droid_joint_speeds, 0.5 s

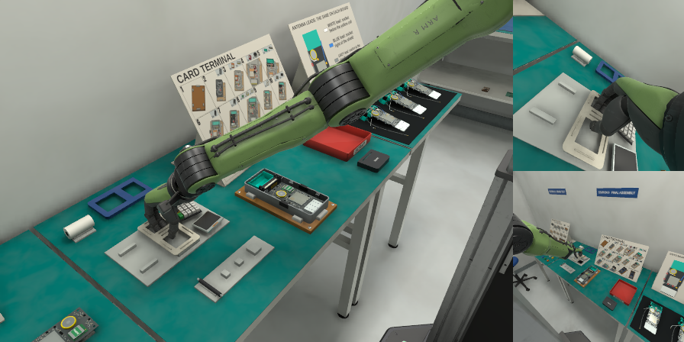R joints 23 39 38 -56 75, 430 -639 839, 0 1 -100, 1 -100 -1, 22, tips 15 30 124, 23 67 125, 7 67 125, -10 40 63. Torso joints 836. Base. Camera 804 -78 1443, -63 -52 -57, -64 77 0

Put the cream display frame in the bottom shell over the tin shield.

[-0.01, 0.00, 0.01, 0.00, 0.00, 0.93, 0.000, 0.000, 0.000, 0.001, -0.001, -0.002, 0.000, 0.000, 0.000, 0.000, 0.002, -0.009, 0.029, 0.000, 0.000, 0.000]
